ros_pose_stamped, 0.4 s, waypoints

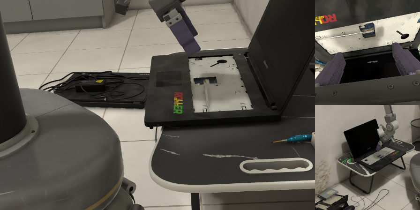R 407 -151 367, 34 -33 -88, 70 71 0, 94. Camera -205 -741 636, 58 68 -44, 73 -68 -8
pose: {position: {x: 0.4073, y: -0.1507, z: 0.3671}, orientation: {x: 0.368, y: 0.898, z: -0.092, w: 0.225}}
gripper: {position: 0.0940}

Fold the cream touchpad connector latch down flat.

finished: true
